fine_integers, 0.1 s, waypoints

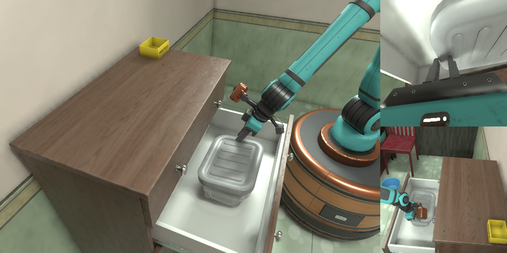R 624 -81 142, 33 -25 -91, 71 70 7, 21. Camera 1082 500 816, -30 -69 -66, -92 39 1
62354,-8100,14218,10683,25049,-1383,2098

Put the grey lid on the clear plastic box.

62238,-7596,13574,10346,24586,-2351,26
